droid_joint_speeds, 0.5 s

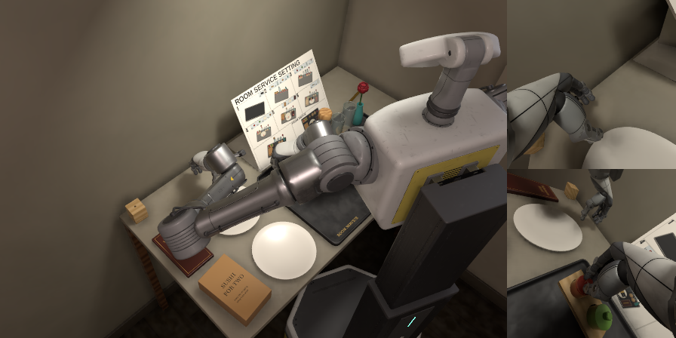R joints 38 8 -78 106 14 -71 43, 416 194 73, 0 0 -100, 58 82 0, 6, tips 16 38 134, 25 60 136, 7 59 135, -11 54 132. L joints 2 69 -41 118 11 -59 83, 490 447 66, 0 1 -100, -94 -34 0, 62, tips 12 -12 134, 25 -90 136, 7 -90 135, -12 -90 132. Torso joints 854. Base. Camera -460 616 1282, 59 -21 -78, -34 -94 0

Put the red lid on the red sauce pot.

[0.00, 0.00, 0.00, -0.01, 0.00, 0.01, 0.00, 0.92, 0.002, -0.023, 0.006, 0.004, 0.017, 0.006, 0.000, 0.009, 0.003, 0.000, 0.002, 0.000, 0.00, 0.00, 0.00, 0.00, 0.00, 0.00, 0.00, 0.41, 0.000, 0.000, 0.000, 0.000, 0.000, 0.000, 0.000, 0.000, 0.000, 0.000, 0.000, 0.000, 0.000, 0.000, 0.000, 0.000]
